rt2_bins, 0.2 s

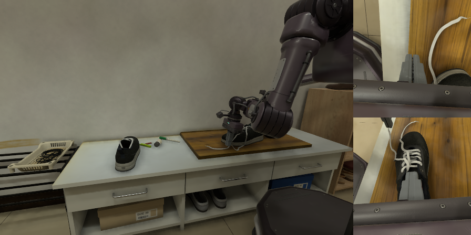R 499 7 556, -15 75 -64, 98 20 0, 0. L 372 244 471, 0 14 -99, 100 -3 0, 1. Base. Camera -331 704 808, 94 -25 -25, -25 -97 2

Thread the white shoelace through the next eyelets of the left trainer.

0 128 128 128 128 128 128 254 132 139 110 128 128 128 254 128 128 128
